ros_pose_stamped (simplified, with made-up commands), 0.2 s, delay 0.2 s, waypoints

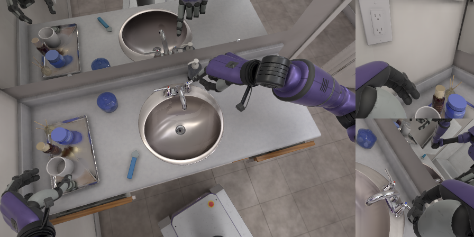R 799 -314 156, 2 -7 -100, 97 26 0, 0, tips 57 137 165, 50 186 217, 10 71 112, -17 65 102, -38 65 95. L 786 466 155, 50 -32 -81, -57 -82 -3, 98, tips 26 -19 218, 41 -144 219, 11 -144 219, -17 -70 116, -37 -68 104. Camera 523 83 963, 27 -20 -94, -50 -86 4
right_pose: {position: {x: 0.7990, y: -0.3144, z: 0.1559}, orientation: {x: 0.608, y: 0.793, z: -0.022, w: 0.026}}
right_gripper: {position: 0.0000}
right_thumb: {thumb_x: 0.0572, thumb_y: 0.1369, thumb_z: 0.1654}
right_index: {index_x: 0.0499, index_y: 0.1862, index_z: 0.2169}
right_middle: {middle_x: 0.0096, middle_y: 0.0705, middle_z: 0.1118}
right_ring: {ring_x: -0.0171, ring_y: 0.0653, ring_z: 0.1025}
right_little: {little_x: -0.0383, little_y: 0.0653, little_z: 0.0954}
left_pose: {position: {x: 0.7863, y: 0.4659, z: 0.1549}, orientation: {x: 0.905, y: -0.291, z: 0.301, w: 0.078}}
left_gripper: {position: 0.0985}
left_thumb: {thumb_x: 0.0263, thumb_y: -0.0195, thumb_z: 0.2178}
left_index: {index_x: 0.0413, index_y: -0.1440, index_z: 0.2195}
left_middle: {middle_x: 0.0112, middle_y: -0.1442, middle_z: 0.2190}
left_ring: {ring_x: -0.0172, ring_y: -0.0704, ring_z: 0.1157}
left_little: {little_x: -0.0369, little_y: -0.0682, little_z: 0.1043}

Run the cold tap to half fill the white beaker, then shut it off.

right_pose: {position: {x: 0.7989, y: -0.3136, z: 0.1566}, orientation: {x: 0.608, y: 0.793, z: -0.021, w: 0.027}}
right_thumb: {thumb_x: 0.0572, thumb_y: 0.1368, thumb_z: 0.1654}
right_index: {index_x: 0.0506, index_y: 0.1935, index_z: 0.2129}
right_middle: {middle_x: 0.0095, middle_y: 0.0706, middle_z: 0.1113}
right_ring: {ring_x: -0.0171, ring_y: 0.0649, ring_z: 0.1030}
right_little: {little_x: -0.0380, little_y: 0.0653, little_z: 0.0952}
left_pose: {position: {x: 0.7847, y: 0.4832, z: 0.1389}, orientation: {x: 0.912, y: -0.232, z: 0.329, w: 0.080}}
left_gripper: {position: 0.0988}
left_thumb: {thumb_x: 0.0263, thumb_y: -0.0190, thumb_z: 0.2178}
left_index: {index_x: 0.0420, index_y: -0.1445, index_z: 0.2195}
left_middle: {middle_x: 0.0107, middle_y: -0.1437, middle_z: 0.2189}
left_ring: {ring_x: -0.0174, ring_y: -0.0709, ring_z: 0.1159}
left_little: {little_x: -0.0364, little_y: -0.0681, little_z: 0.1044}
